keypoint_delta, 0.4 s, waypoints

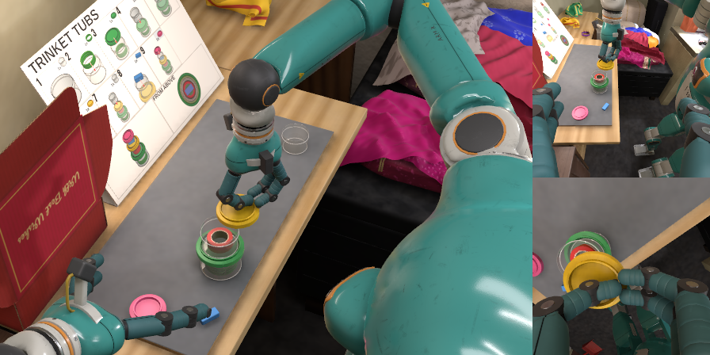R -16 912 885, -1 100 0, 85 1 52, 0, tips 0 -8 129, 12 5 131, -12 5 131. L -138 743 576, 45 43 78, 88 -7 -47, 126, tips 0 75 145, 12 -74 147, -12 -74 147. Base. Camera 1048, 0 70 72, 100 -1 0

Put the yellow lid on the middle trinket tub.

R488514467497500494503500502t500505497i500495497m500495497 L499501500500500500501500501 B501500500
